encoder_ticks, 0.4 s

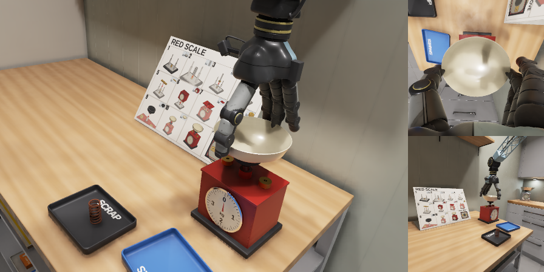R joints 41 35 2 87 -2 58 -13, 622 -470 230, -1 0 -100, 90 -43 -1, 138, tips 0 -82 177, 30 94 176, 0 79 179, -30 103 173. Torso joints 517. Camera 72 -541 514, 84 25 -49, 34 -94 9
2517,2450,2071,3041,2029,2708,1895,138,0,-82,177,30,94,176,0,79,179,-30,103,173,517

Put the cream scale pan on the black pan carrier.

2519,2453,2072,3044,2030,2702,1892,123,0,-74,179,30,94,176,0,65,182,-30,108,170,517
